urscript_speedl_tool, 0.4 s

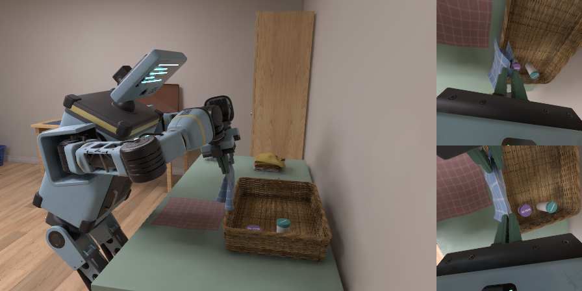R 31 363 1053, 29 94 20, 95 -25 -22, 3. L 49 363 1151, 21 95 -22, 95 -25 -17, 9. Base. Camera 622, 0 25 97, 100 -1 0

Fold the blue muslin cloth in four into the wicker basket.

speedl(in_tool([0.000, 0.000, 0.000, 0.00, 0.00, 0.00]), a=5) # right
rq_move(255) # right
speedl(in_tool([0.000, 0.000, 0.000, 0.00, 0.00, 0.00]), a=5) # left
rq_move(243) # left
set_base([0.079, 0.103, 0.000])
